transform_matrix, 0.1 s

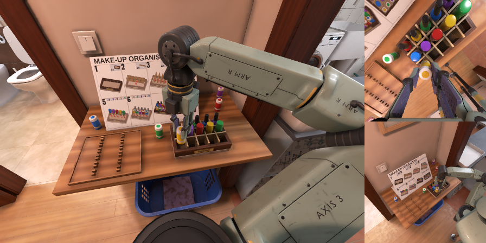R 558 10 134, 0 0 -100, -54 -84 0, 28. Base. Camera 238 1 476, 72 1 -70, 1 -100 0
matrix: 0.839 -0.544 0.004 0.558 -0.544 -0.839 -0.004 0.010 0.005 0.001 -1.000 0.134; gripper: 0.028
base: 0.000 0.000 0.000

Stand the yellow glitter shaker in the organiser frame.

matrix: 0.839 -0.544 0.004 0.559 -0.544 -0.839 -0.004 0.010 0.005 0.001 -1.000 0.120; gripper: 0.018
